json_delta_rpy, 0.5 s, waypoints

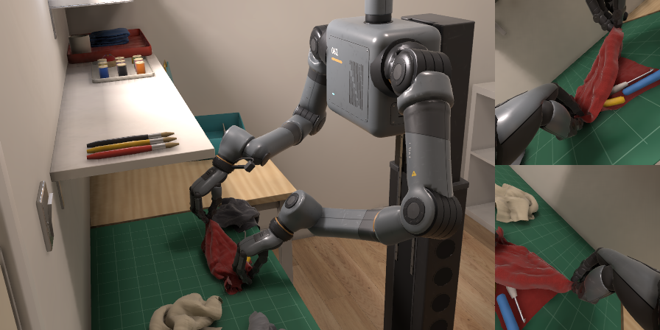R 475 -141 878, 1 -1 -100, 99 13 1, 0, tips 17 46 121, 25 58 124, 6 53 123, -13 52 121. L 421 55 798, 15 -3 -99, -98 13 -15, 0, tips 17 -44 121, 24 -58 124, 6 -57 123, -13 -54 121. Base. Camera 732 1206 1581, -25 -89 -38, -95 29 -6

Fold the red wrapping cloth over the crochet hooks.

{"right": {"thumb": {"thumb_x": 2.0, "thumb_y": 10.7, "thumb_z": -4.2}, "index": {"index_x": -1.0, "index_y": -11.1, "index_z": -4.0}, "middle": {"middle_x": 0.0, "middle_y": -1.4, "middle_z": -0.8}, "ring": {"ring_x": -0.1, "ring_y": 0.2, "ring_z": 0.0}}, "left": {"position": {"x": 3.0, "y": 6.7, "z": 22.4}, "rotation": {"roll": 0.0, "pitch": 2.9, "yaw": 0.0}, "thumb": {"thumb_x": 2.4, "thumb_y": -9.9, "thumb_z": -4.3}, "index": {"index_x": -1.0, "index_y": 10.9, "index_z": -4.0}, "middle": {"middle_x": 0.0, "middle_y": 2.7, "middle_z": -1.1}, "ring": {"ring_x": 0.0, "ring_y": 1.0, "ring_z": 0.0}}}
